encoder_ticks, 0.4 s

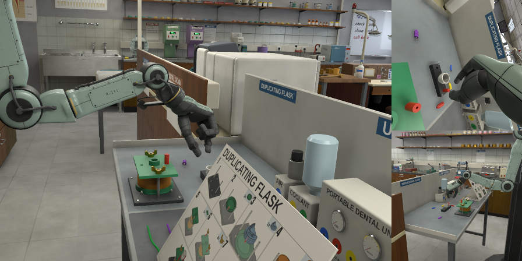R joints 51 3 106 -2 -64 -33, 406 -430 128, -17 -38 -91, 90 -44 2, 13, tips 19 34 149, 21 78 150, 8 52 89, -13 49 80. Torso joints 821. Base. Camera -638 -717 465, 93 28 -25, 29 -96 3
2631,2078,3251,2023,1316,1669,13,19,34,149,21,78,150,8,52,89,-13,49,80,821,0,0,2048

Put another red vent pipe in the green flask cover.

2559,2143,3120,1793,1326,1948,13,20,34,149,20,78,150,8,52,89,-13,49,80,821,0,0,2048
